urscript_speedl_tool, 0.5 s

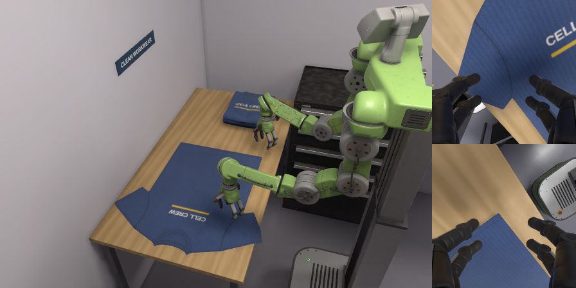R 210 1220 1488, 1 100 0, 59 -1 -81, 70, tips 18 -43 147, 18 43 147, -18 43 147, -18 -43 147. L 10 1221 1028, 1 100 0, -59 0 81, 69, tips 18 43 147, 18 -42 147, -18 -42 147, -18 42 147. Base. Camera 1344, -3 63 77, 100 4 0

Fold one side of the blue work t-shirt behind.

speedl(in_tool([-0.099, -0.091, 0.050, 0.00, 0.00, -0.64]), a=5) # right
rq_move(113) # right
set_thumb([0.000, 0.000, 0.000]) # right
set_index([0.000, 0.000, 0.000]) # right
set_middle([0.000, 0.000, 0.000]) # right
set_ring([0.000, 0.000, 0.000]) # right
speedl(in_tool([0.156, -0.001, 0.050, 0.00, 0.00, -0.64]), a=5) # left
rq_move(115) # left
set_thumb([0.000, 0.000, 0.000]) # left
set_index([0.000, 0.000, 0.000]) # left
set_middle([0.000, 0.000, 0.000]) # left
set_ring([0.000, 0.000, 0.000]) # left
set_base([0.000, 0.000, 0.000])
